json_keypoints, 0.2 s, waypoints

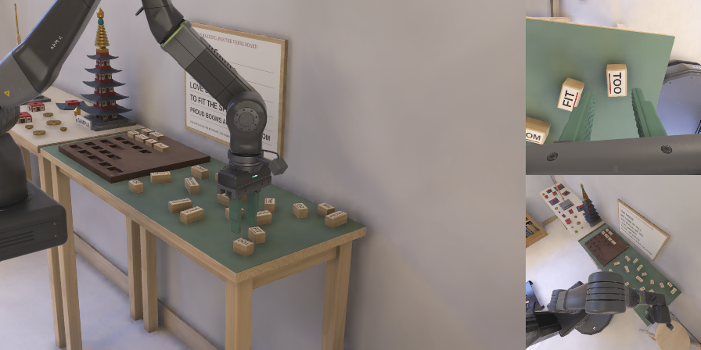R 429 -376 802, 0 1 -100, -98 -20 0, 38. Base. Camera -294 -1294 1324, 60 72 -34, 77 -63 3
{"arm": {"points": [429.4, -377.5, 921.8, 457.8, -370.5, 801.9, 401.0, -382.4, 801.8]}, "base": [0.0, 0.0, 0.000]}

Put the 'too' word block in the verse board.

{"arm": {"points": [428.3, -382.4, 919.9, 456.5, -377.8, 799.8, 399.3, -387.5, 800.0]}, "base": [-0.1, -0.2, 0.000]}
